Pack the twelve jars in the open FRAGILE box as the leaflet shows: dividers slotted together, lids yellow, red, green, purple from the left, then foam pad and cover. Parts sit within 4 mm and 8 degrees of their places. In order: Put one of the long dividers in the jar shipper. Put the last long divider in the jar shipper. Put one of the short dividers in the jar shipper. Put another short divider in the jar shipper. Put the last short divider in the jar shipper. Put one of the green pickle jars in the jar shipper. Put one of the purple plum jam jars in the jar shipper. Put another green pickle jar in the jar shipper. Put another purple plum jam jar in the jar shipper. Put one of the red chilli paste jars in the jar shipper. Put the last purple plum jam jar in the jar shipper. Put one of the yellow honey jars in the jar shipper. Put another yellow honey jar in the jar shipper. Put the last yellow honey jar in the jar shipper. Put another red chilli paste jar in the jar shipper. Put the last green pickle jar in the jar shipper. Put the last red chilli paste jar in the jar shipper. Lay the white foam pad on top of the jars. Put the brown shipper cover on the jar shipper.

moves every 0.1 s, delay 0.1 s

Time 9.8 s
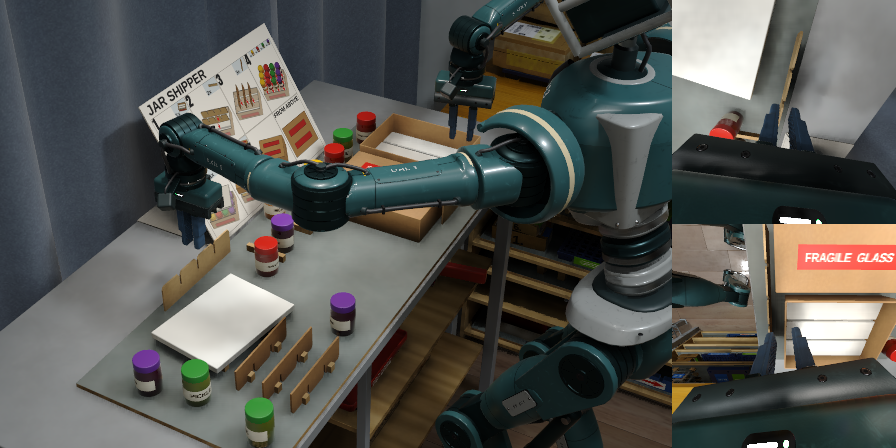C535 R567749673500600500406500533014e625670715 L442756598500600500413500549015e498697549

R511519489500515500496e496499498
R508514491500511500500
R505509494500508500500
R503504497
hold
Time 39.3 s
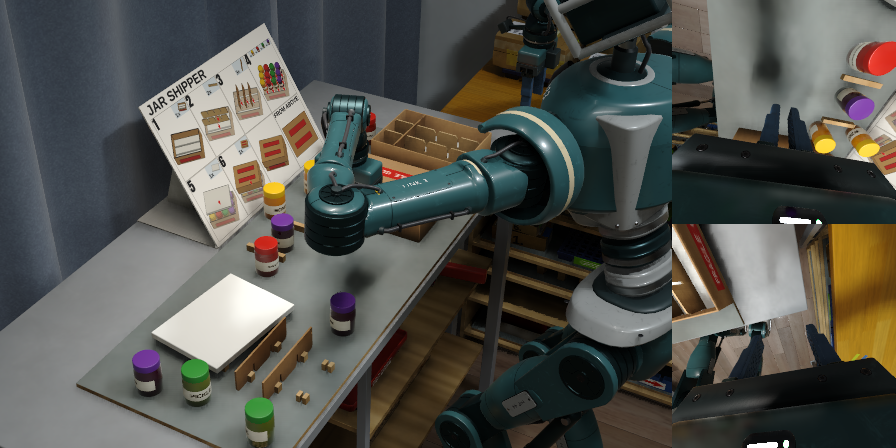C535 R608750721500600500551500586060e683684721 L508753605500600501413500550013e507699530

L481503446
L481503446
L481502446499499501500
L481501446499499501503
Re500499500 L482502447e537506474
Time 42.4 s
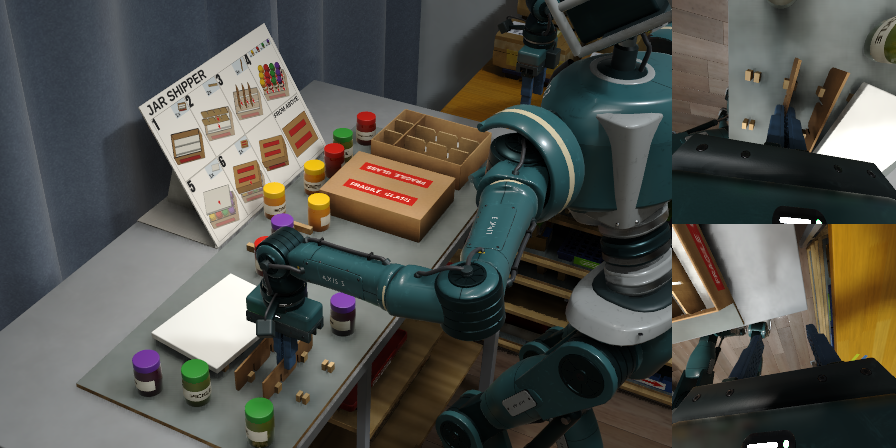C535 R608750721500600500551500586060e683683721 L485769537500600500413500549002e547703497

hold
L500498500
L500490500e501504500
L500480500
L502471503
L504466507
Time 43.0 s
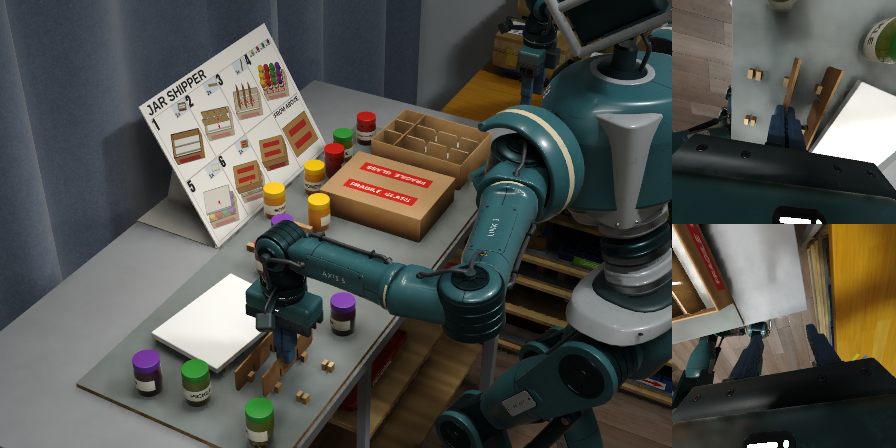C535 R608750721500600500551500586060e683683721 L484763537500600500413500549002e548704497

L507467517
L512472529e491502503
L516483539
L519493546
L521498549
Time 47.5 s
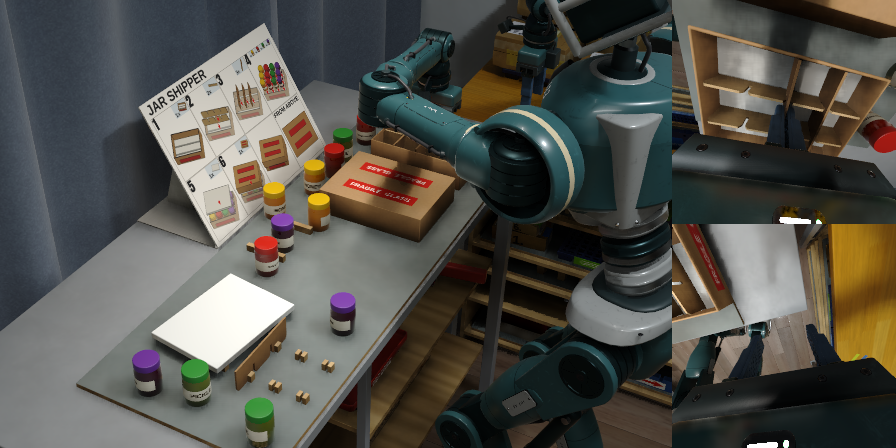C535 R608750721500600500551500586060e683683721 L553765700500600500414500551004e525702631

hold
L500500500
L500498500
L500490500
L499479498
L495468491
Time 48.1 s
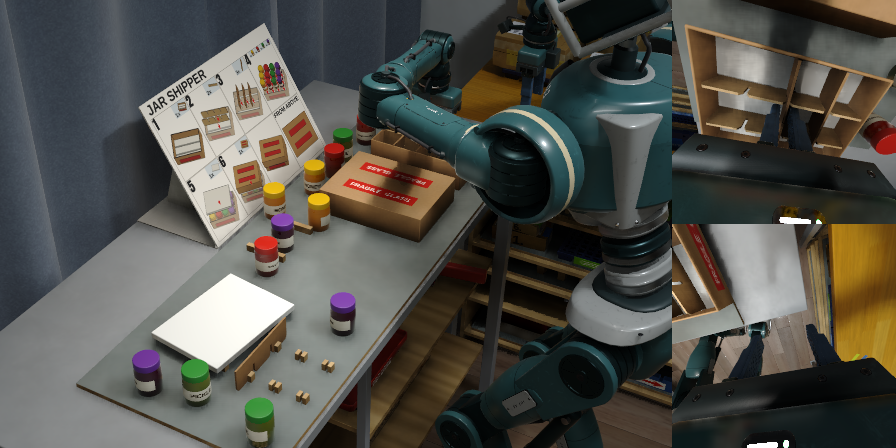C535 R608750721500600500551500586060e683683721 L553762700500600500414500551013e524700631

L490463481
L482474467
L477488457e466492463
L474497452e466493457
L474501450
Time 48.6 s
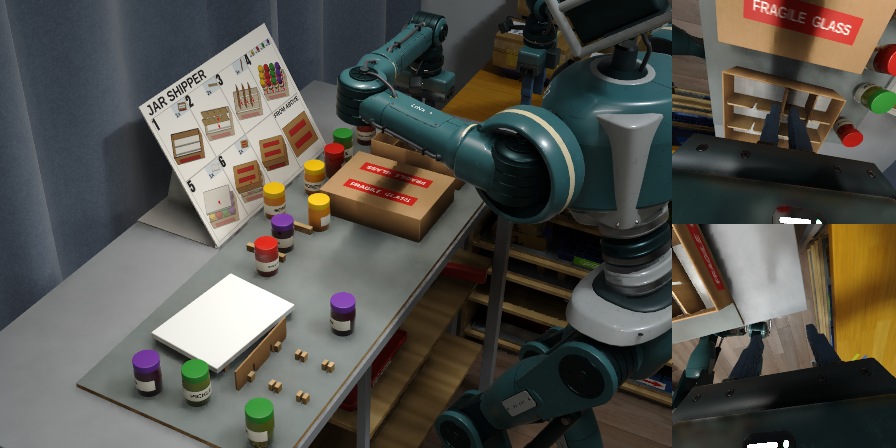C535 R608750721500600500551500586060e683683721 L545750684499600500414499551013e509694614

L475503450
L474503451
L474503450
L474503450e484499446
L474503450499499500500
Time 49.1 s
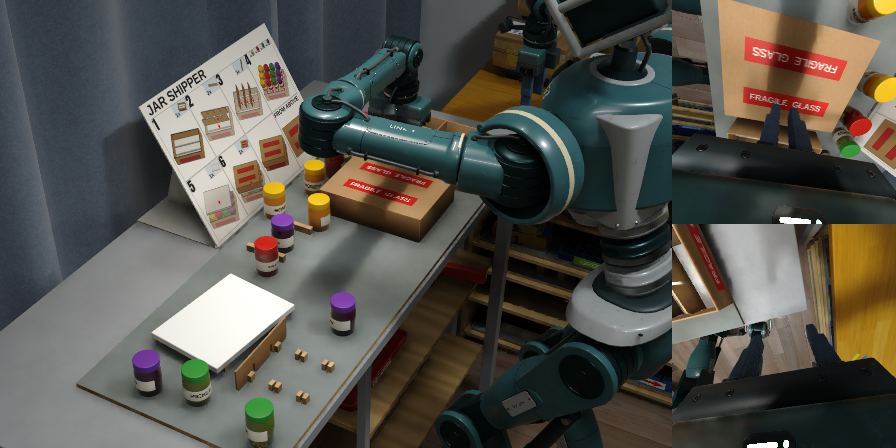C535 R608750721500600500551500586060e683683721 L531751657500600500414500551013e497694587

L474503450
L474503450
L474502450500500500500
L474502450
L474503450
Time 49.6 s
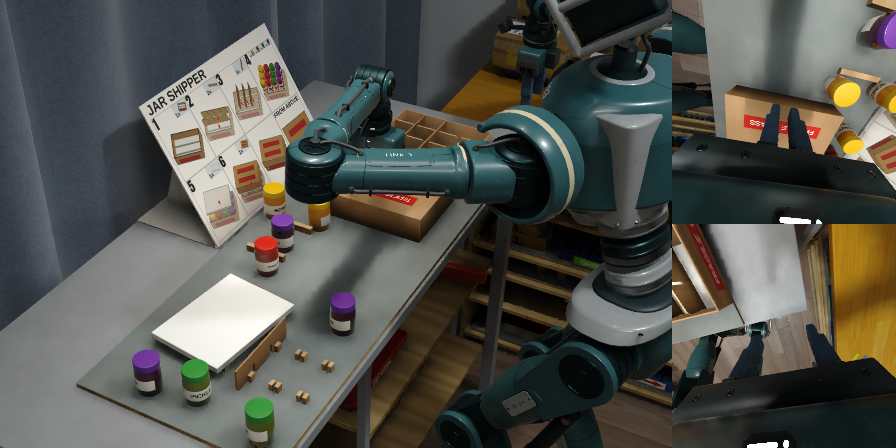C535 R608750721500600500551500586060e683683721 L518752630500600501413500550013e497697554

L474503451
L475502451499499500500
L475502450
L474502450
L474502451
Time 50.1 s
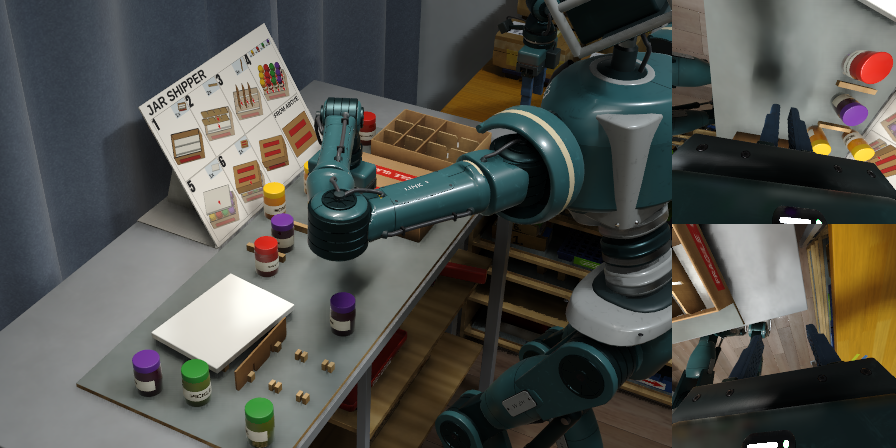C535 R608750721500600500551500586060e683683721 L504753603501600501413500549013e509699526

L474502451
L475502451
Re500499500 L475502451499499501503e530505472
L475502450
L475502451
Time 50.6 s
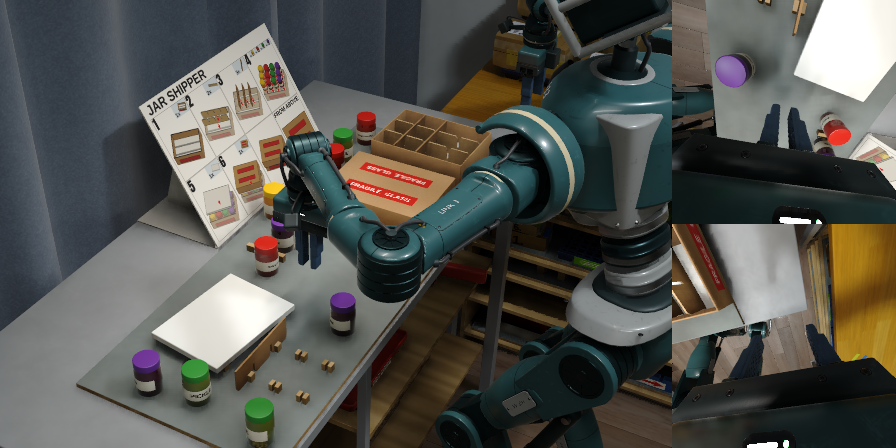C535 R608750721500600500551500586060e683683721 L490754577500600500413500549013e526701508

L475502451
L475502452
L476502453e514502492
L478501457e511505494
L483501467
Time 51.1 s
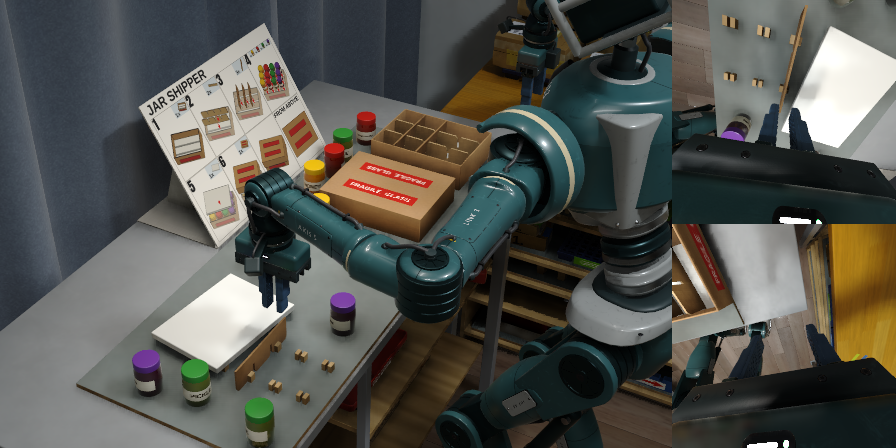C535 R608750721500600500551500586060e683683721 L477755550500600500413500549016e536702502

L489501479500499500500
L494501490
hold
hold
hold
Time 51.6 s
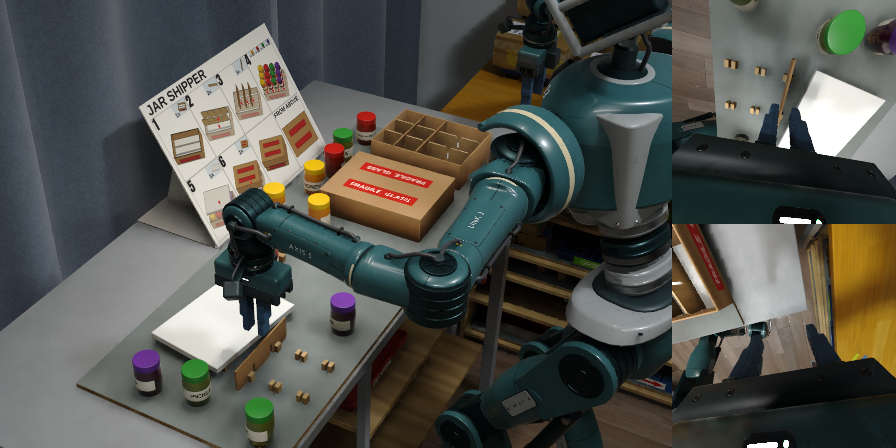C535 R608750721500600500551500586060e683683721 L473756542500600500412500548016e536702502

L501510502
L502520503500501500500
L501523502
L500522501
L500520500
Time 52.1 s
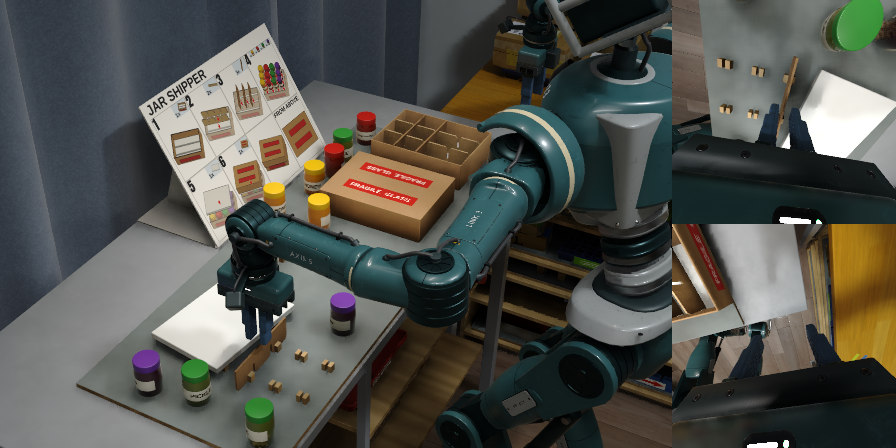C535 R608750721500600500551500586060e683683721 L473764543500600500413500549016e536702502

L500516500
L500508500
hold
L500500500
L500500500500500500484
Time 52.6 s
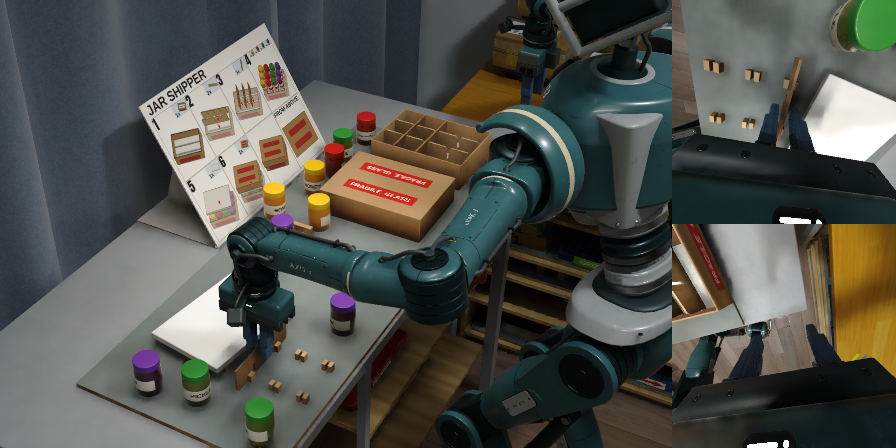C535 R608750721500600500551500586060e683683721 L474769543500600500413500549016e535701502

hold
hold
hold
L500498500
L500490500
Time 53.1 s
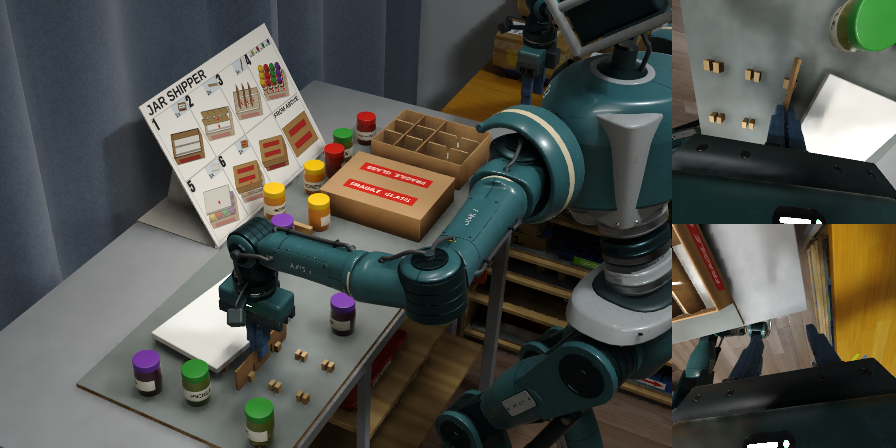C535 R608750721500600500551500586060e683683721 L474769543500600500413500549002e535701502

L501481500
L502472502e502502499
L504466506e500503500
L510467516e498501501
L516472526e495501503
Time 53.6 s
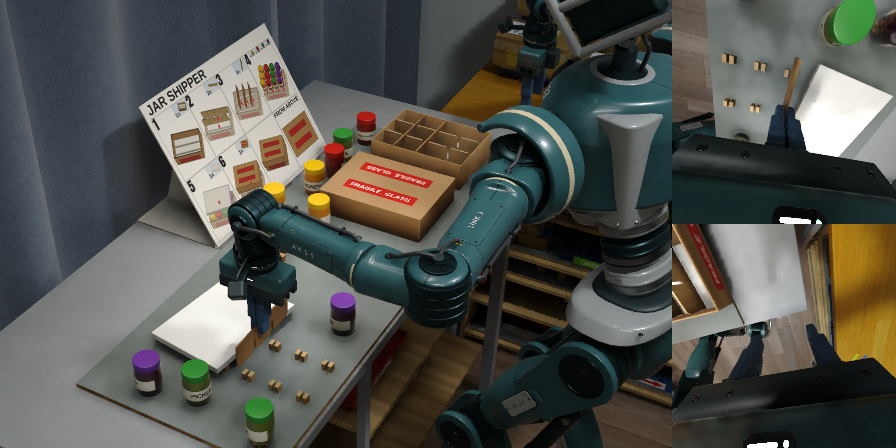C535 R608750721500600500551500586060e683683721 L476754547500600500413500549002e536702502

L521482536
L525492542
L528498546
L528500547
L528501547
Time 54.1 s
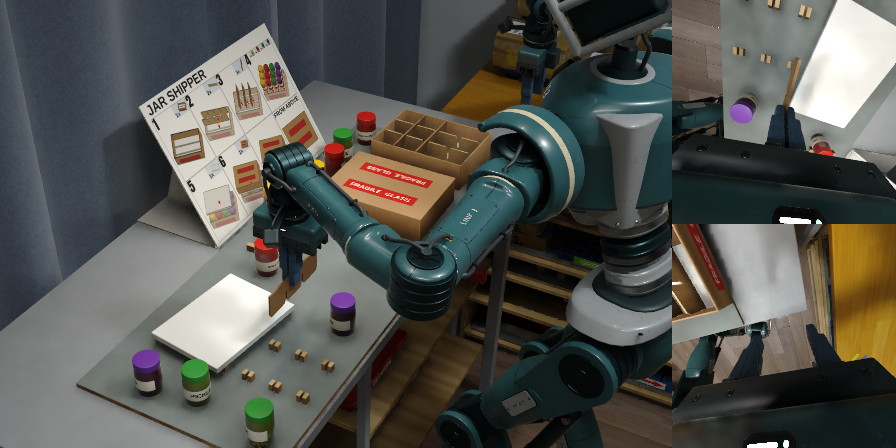C535 R608750721500600500551500586060e683683721 L489749569500600500413500549002e529701506

L528500547
L528500546
L528500546
L528500547
L528500546501501500500
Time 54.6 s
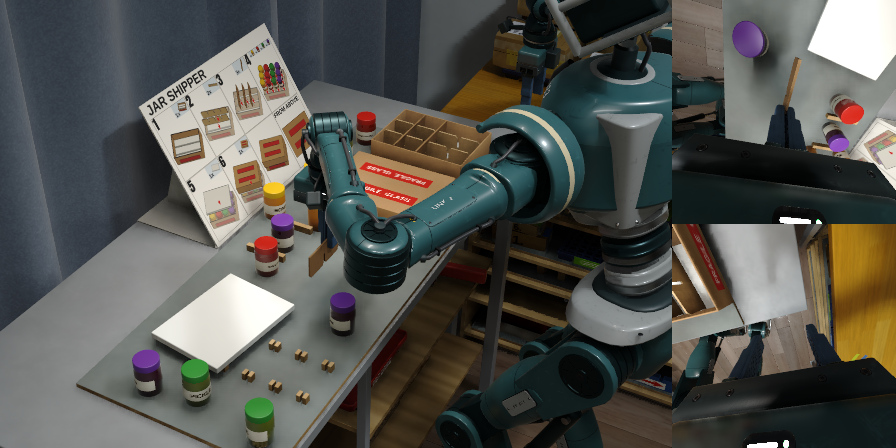C535 R608750721500600500551500586060e683683721 L504749594500600500413500549002e514699520

L529500547
Re500501500 L528500547e471493549
L528500546500500499500
L528499546
L529500546
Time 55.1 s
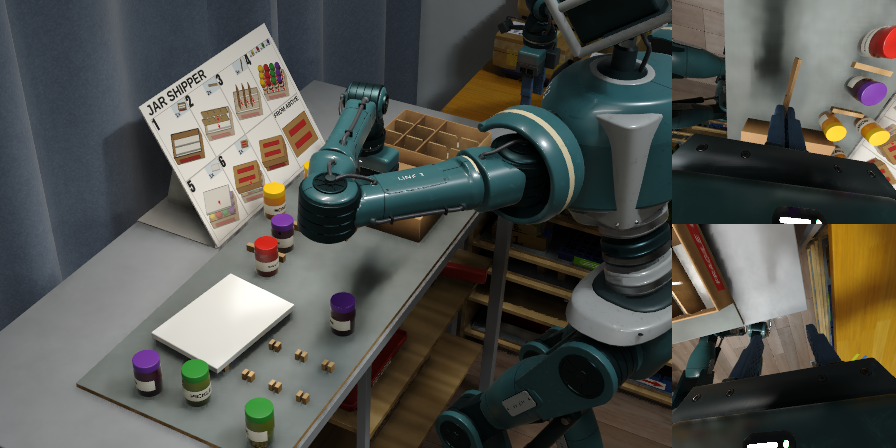C535 R608750721500600500551500586060e683683721 L519749620500600499413500549002e499696548

L528500547
L528500547501501500500e494493560
L528500546
L528499546
L528499546
